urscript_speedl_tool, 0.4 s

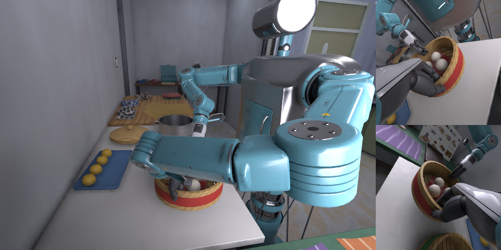R 52 385 647, -1 100 0, -33 0 -94, 1, tips 15 39 124, 21 55 125, 4 56 125. L -23 385 427, -1 100 0, -34 0 -94, 1, tips 15 -40 124, 21 -56 125, 4 -57 126. Base. Camera 1274, 1 36 93, 100 -3 0

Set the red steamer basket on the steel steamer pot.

speedl(in_tool([-0.027, -0.029, -0.111, 0.01, 0.02, -0.13]), a=5) # right
rq_move(255) # right
set_thumb([0.000, 0.000, 0.000]) # right
set_index([0.000, 0.000, 0.000]) # right
set_middle([0.000, 0.000, 0.000]) # right
speedl(in_tool([0.003, -0.031, -0.112, 0.01, 0.01, -0.13]), a=5) # left
rq_move(255) # left
set_thumb([0.000, 0.000, 0.000]) # left
set_index([0.000, 0.000, 0.000]) # left
set_middle([0.000, 0.000, 0.000]) # left
set_base([0.000, 0.000, 0.000])
